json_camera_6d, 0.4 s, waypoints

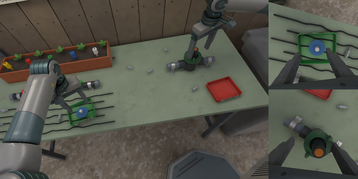R 322 -192 767, 9 52 85, -86 47 -20, 101. L -260 73 711, 9 52 85, -86 47 -19, 70. Base. Camera 706, -9 -52 -85
{"right": {"position": [0.322, -0.192, 0.767], "rotation": [0.503, 0.714, -0.487, -0.860, 0.472, -0.196], "gripper": 0.101}, "left": {"position": [-0.260, 0.073, 0.711], "rotation": [0.502, 0.712, -0.490, -0.859, 0.473, -0.193], "gripper": 0.070}, "base": [0.000, 0.000, 0.000]}

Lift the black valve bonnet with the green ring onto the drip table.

{"right": {"position": [0.302, -0.196, 0.766], "rotation": [0.503, 0.712, -0.490, -0.860, 0.472, -0.197], "gripper": 0.059}, "left": {"position": [-0.260, 0.073, 0.711], "rotation": [0.502, 0.712, -0.490, -0.859, 0.473, -0.193], "gripper": 0.070}, "base": [0.000, 0.000, -0.001]}
